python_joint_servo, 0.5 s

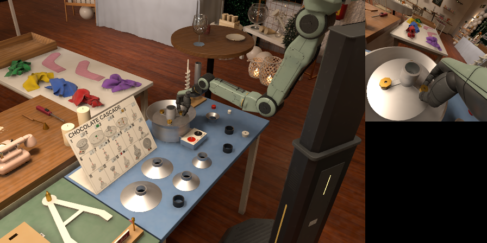R joints -24 9 86 -2 -57 20, 604 253 119, -2 17 -99, 99 13 0, 8, tips 20 36 148, 22 73 150, 8 53 79, -13 49 71. Torso joints 828. Base. Camera -770 996 1113, 73 -40 -56, -46 -89 3
arm.servo_j([-0.412, 0.164, 1.497, -0.040, -0.994, 0.346])
arm.gripper.move(0.008)
arm.move_thumb(0.020, 0.036, 0.148)
arm.move_index(0.022, 0.073, 0.150)
arm.move_middle(0.008, 0.053, 0.079)
arm.move_ring(-0.013, 0.049, 0.071)
torso.move(0.828)
base.move(0.000, 0.000, 0.000)

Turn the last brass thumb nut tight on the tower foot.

arm.servo_j([-0.487, 0.161, 1.509, -0.264, -1.053, 0.718])
arm.gripper.move(0.000)
arm.move_thumb(0.023, 0.069, 0.135)
arm.move_index(0.027, 0.042, 0.136)
arm.move_middle(0.008, 0.054, 0.076)
arm.move_ring(-0.014, 0.052, 0.068)
